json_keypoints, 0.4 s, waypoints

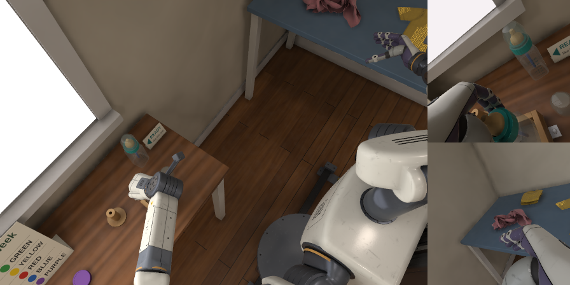R 249 -548 289, 86 17 -48, 19 -98 1, 96, tips 15 -12 123, 21 106 124, 4 106 125, -13 107 122, -28 104 102. L 585 244 145, -1 2 -100, -98 -20 0, 46, tips 15 -15 124, 24 -76 125, 6 -76 125, -10 -42 56, -22 -41 51. Base. Camera 214 330 1083, 29 -33 -90, -80 -60 -5
{"right": {"points": [146.1, -568.4, 346.5, 238.2, -491.4, 288.5, 260.6, -605.3, 289.0], "thumb": [14.9, -12.0, 123.1], "index": [21.1, 105.6, 124.2], "middle": [3.9, 106.3, 125.3], "ring": [-12.6, 106.7, 121.6], "little": [-28.2, 104.3, 102.2]}, "left": {"points": [585.2, 241.8, 264.9, 552.3, 237.0, 145.0, 616.8, 250.4, 144.9], "thumb": [14.9, -15.3, 124.1], "index": [23.7, -76.3, 125.4], "middle": [5.9, -76.0, 125.3], "ring": [-10.3, -41.8, 56.5], "little": [-21.7, -40.9, 51.5]}, "base": [0.0, 0.0, 0.000]}

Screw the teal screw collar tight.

{"right": {"points": [146.5, -568.5, 346.2, 238.6, -491.7, 288.1, 260.9, -605.5, 288.7]}, "left": {"points": [584.9, 241.8, 264.9, 562.1, 255.4, 145.1, 607.1, 230.8, 144.7], "thumb": [15.4, -34.5, 120.3], "index": [22.7, -66.4, 124.0], "middle": [5.9, -66.7, 123.1], "ring": [-10.6, -42.0, 56.3], "little": [-21.4, -41.3, 51.0]}, "base": [0.0, 0.1, 0.000]}
